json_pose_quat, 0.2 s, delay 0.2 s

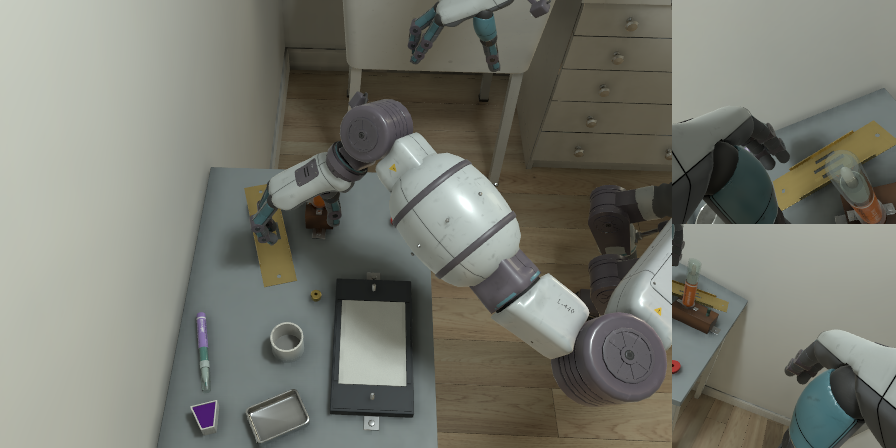R 597 65 177, 0 0 -100, 100 0 0, 119, tips 21 -14 152, 30 130 154, 6 130 155. L 806 428 93, 0 -1 -100, -91 -42 0, 85, tips 22 -3 154, 34 -107 155, 9 -110 154. Base. Camera 608 1097 1054, 12 -57 -81, -98 -20 0
{"right": {"position": [0.597, 0.065, 0.177], "rotation": [0.000, -0.707, -0.707, 0.000], "gripper": 0.119, "thumb": [0.021, -0.014, 0.152], "index": [0.030, 0.130, 0.154], "middle": [0.006, 0.130, 0.155]}, "left": {"position": [0.806, 0.428, 0.093], "rotation": [0.003, 0.842, -0.539, 0.002], "gripper": 0.085, "thumb": [0.022, -0.003, 0.154], "index": [0.034, -0.107, 0.155], "middle": [0.009, -0.110, 0.154]}, "base": [0.000, 0.000, 0.000]}

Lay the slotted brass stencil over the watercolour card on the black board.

{"right": {"position": [0.598, 0.065, 0.177]}, "left": {"position": [0.818, 0.449, 0.081], "rotation": [0.004, 0.842, -0.539, 0.003], "gripper": 0.060, "thumb": [0.022, -0.015, 0.153], "index": [0.033, -0.095, 0.155], "middle": [0.009, -0.092, 0.154]}}
